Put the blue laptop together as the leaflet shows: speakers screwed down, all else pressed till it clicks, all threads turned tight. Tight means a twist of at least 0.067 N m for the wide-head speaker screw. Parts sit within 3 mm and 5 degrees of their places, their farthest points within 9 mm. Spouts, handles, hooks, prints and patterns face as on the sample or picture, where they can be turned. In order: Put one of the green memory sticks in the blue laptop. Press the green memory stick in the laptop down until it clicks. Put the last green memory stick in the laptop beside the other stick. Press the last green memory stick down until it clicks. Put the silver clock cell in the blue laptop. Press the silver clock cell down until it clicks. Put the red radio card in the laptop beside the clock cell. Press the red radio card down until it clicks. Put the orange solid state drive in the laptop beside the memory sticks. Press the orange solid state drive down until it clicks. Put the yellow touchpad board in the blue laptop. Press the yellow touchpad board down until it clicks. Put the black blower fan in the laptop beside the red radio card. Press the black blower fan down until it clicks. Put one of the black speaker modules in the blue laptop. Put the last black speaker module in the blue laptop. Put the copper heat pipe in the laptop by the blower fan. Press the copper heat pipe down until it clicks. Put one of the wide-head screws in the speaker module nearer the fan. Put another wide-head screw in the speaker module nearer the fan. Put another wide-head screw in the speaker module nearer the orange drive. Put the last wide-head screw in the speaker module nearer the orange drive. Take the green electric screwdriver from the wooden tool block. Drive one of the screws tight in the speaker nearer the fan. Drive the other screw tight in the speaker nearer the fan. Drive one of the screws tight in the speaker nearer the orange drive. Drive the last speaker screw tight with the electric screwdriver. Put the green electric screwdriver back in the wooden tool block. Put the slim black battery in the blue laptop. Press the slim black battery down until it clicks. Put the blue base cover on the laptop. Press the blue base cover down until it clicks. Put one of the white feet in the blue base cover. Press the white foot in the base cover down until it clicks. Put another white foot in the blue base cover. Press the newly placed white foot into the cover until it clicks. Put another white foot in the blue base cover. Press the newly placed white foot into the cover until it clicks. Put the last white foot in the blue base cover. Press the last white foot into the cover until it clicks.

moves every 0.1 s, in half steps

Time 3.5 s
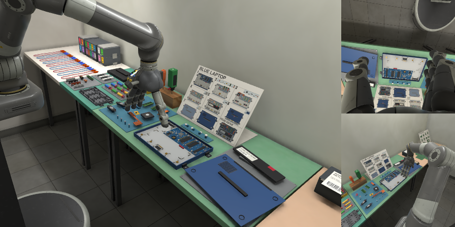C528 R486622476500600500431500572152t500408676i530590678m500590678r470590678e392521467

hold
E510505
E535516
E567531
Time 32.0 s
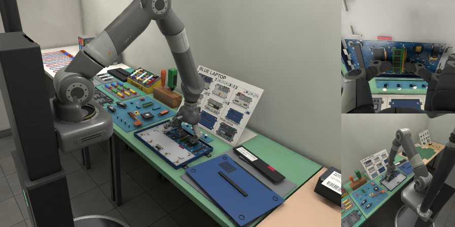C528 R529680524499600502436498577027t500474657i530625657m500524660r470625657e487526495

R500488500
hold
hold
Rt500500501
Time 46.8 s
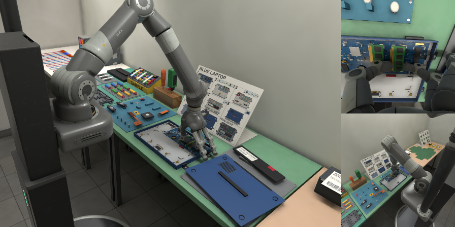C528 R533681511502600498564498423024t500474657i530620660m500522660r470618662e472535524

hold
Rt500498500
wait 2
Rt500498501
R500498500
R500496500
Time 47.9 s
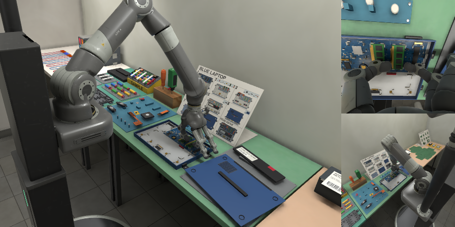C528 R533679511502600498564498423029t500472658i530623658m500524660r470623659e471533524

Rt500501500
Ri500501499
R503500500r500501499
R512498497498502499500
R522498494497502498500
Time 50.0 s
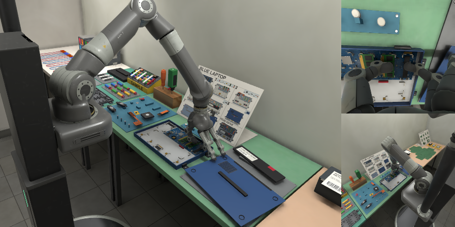C528 R542681510504600497564495423025t500476653i530624657m500524660r470624657e475538525

Rt500494510
Rt500493511
R505528494
R505516494t500492512
R504502495t500492512
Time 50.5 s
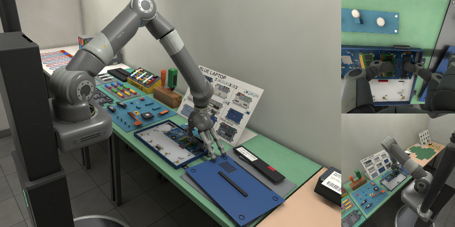C528 R542680509504600497564495423026t500475655i530624657m500524660r470624657e475538525

R502482497t500492510
R500464500
R498462503t500496502
R497470500t500503495
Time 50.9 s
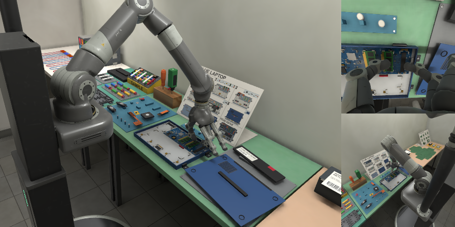C528 R542674509504600495564493423033t500468666i530624657m500524660r470624657e471534525

R500486500t500505493
Rt500505494
R501500498
Rt500501498
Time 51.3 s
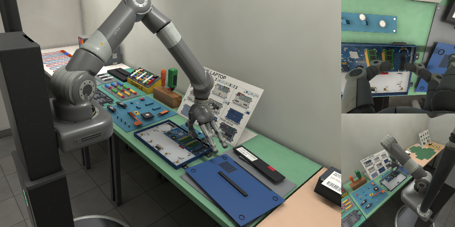C528 R542671509505600494564493423028t500473659i530624657m500524660r470624657e469533525

hold
hold
R488500516t500501499m500496499
R472500536500502500500t500509496i500496504m500485493r500496504
R452498564502504501500t500502499i500500501m500496498r500501500
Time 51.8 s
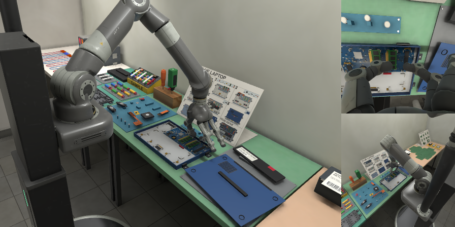C528 R539671513505600494563493423020t500476657i530624658m500519658r470624658e467533526

R438498583502504501500t500510496i500496504m500486493r500496504e437498535
R430498593502504501500t500499502i500502498m500506504r500501499
R427500598502504501500t500498502i500502498r500502498
R429500597502504501500
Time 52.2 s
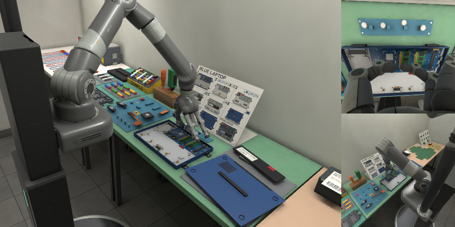C528 R525671533504600495560494421015t500479657i530622659m500517659r470622660e452532534

R429500597502504501500i500503497
R428500596502504501500r500503497
R428500596503504502500i500504497
R428500599503504502500i500504496
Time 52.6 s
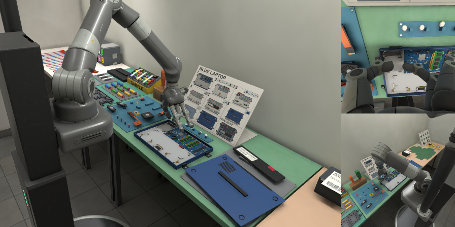C528 R509671554503600496558495418021t500477658i530623659m500521660r470622659e437534539

R429500597i500502498r500504496e437520522
R429500597502504501500e438522521
R427500598503504502500e445522518
R428500596503504502500
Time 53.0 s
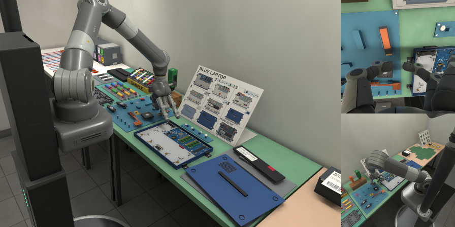C528 R493671576502600497555497417021t500477658i530625657m500521660r470622659e423539544

R431502596502504501500
R429506597502504501500
R429508597503504502500
R429510594503504502500
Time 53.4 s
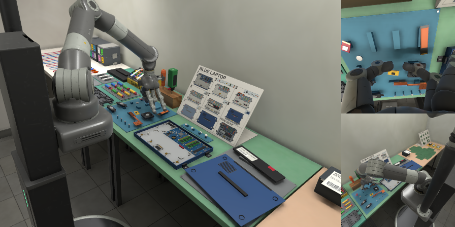C528 R477672598501600498552498415021t500477658i530625657m500521660r470622659e414546548

R430514593504504501500
R436516585
R446514572502502501500
R464510550502502501500
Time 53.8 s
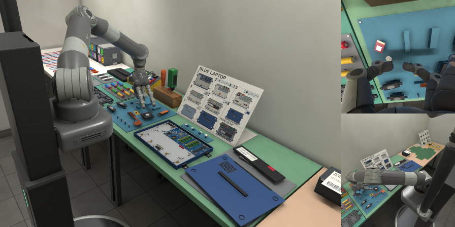C528 R464675614501600499550499414021t500477658i530625657m500521660r470622659e408556551

R478506531
R489502514
hold
R503500500502500501500
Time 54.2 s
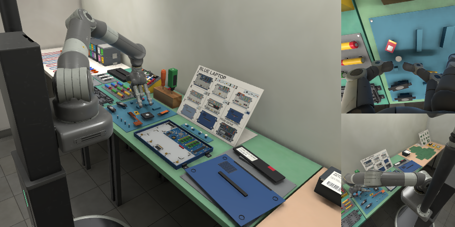C528 R459676621500600499550499413021t500477658i530625657m500521660r470622659e407558552

hold
R501502498
R498512499
R501522498
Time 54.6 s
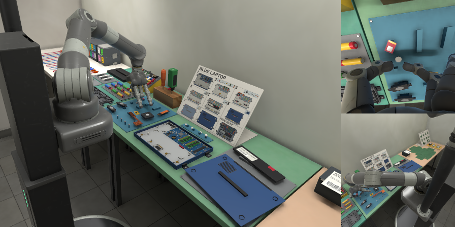C528 R460676621500600500550500413021t500477658i530625657m500521660r470622659e408558552

R504530498503500500500
R501530498e498518506
R498522499e496516505
R500514500e499512504
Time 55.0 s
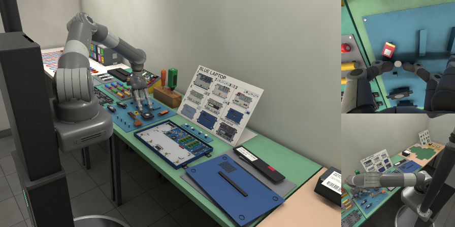C528 R460683620500600501550501413021t500477658i530625657m500521660r470622659e408562554

R501508498
Rr500502498
Rr500503498
Rr500503497
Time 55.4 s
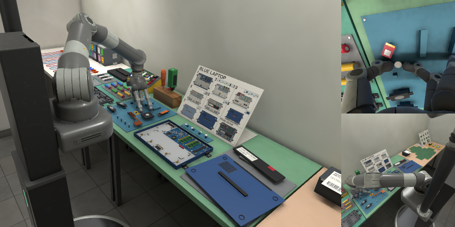C528 R460683620500600501550501413020t500477658i530625657m500520660r470623659e408562554

Rt500504500m500497501
R500504500t500505500m500496500
R500504500
Rt500504501m500496501
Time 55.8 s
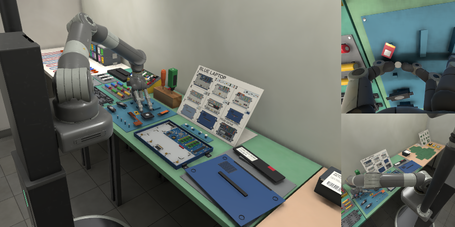C528 R460683620500600501550501413013t500481657i530625657m500517659r470625657e408562554

Rm500496501
Rt500500499i500499501m500498499r500499501
Rt500502497i500494505m500493496r500494505
Rt500505496i500493506m500489494r500493506
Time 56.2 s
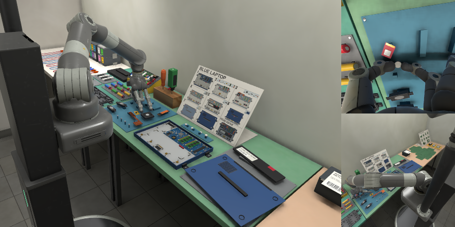C528 R460683620500600501550501413013t500481658i530624657m500517660r470624657e408562554

Rt500506496i500492506m500489494r500492506
Rt500508496i500492506m500488494r500492506
Ri500492506r500492506
Ri500492506r500492506
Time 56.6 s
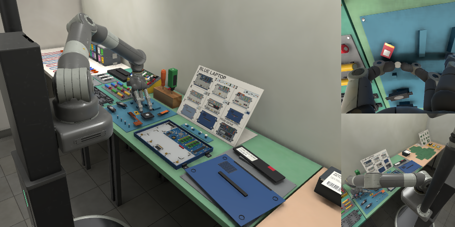C528 R460683620501600500550500413012t500480658i530619661m500516659r470619661e407563554

hold
Ri500507494r500507494
hold
Ri500507494r500507494
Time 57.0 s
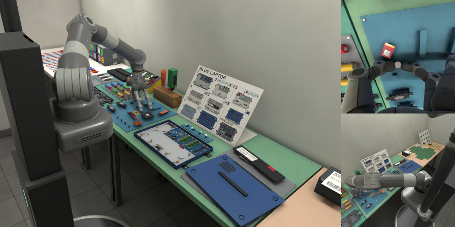C528 R460683620501600500550500413012t500481657i530623659m500516659r470623658e407563554

Rt500506497i500506494r500505495
Ri500503498r500502499
hold
Ri500499501r500499501
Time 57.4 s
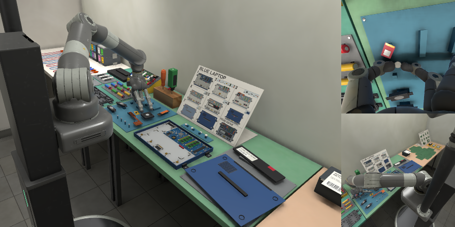C528 R460683620500600501550501413012t500481657i530627654m500516659r470627655e408562554

hold
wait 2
R500490500
R503476492
R519464466
